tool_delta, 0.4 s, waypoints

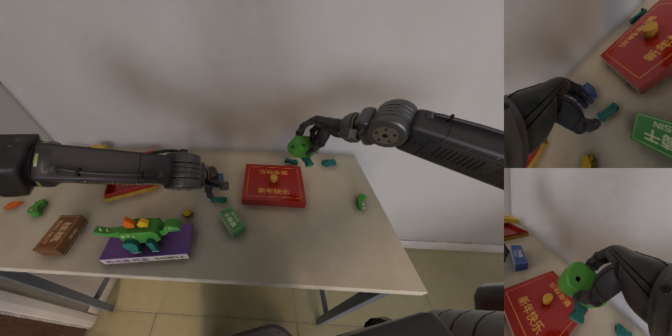R 144 308 416, -46 88 12, -32 -29 90, 43, tips 12 8 104, 20 64 105, 5 65 105, -8 29 84, -19 36 84. L -119 437 352, 0 100 0, -5 0 -100, 29, tips 12 -18 105, 20 -60 105, 5 -60 105, -8 -34 56, -18 -33 50. Base. Camera 497, 0 70 72, 100 0 0

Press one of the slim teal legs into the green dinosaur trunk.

R501500500500500500485t504543485i498478494m500478492r499500500l500500500 L510494520500500500499t500500500i501500499m500501500r500500500l500500500 B500499500
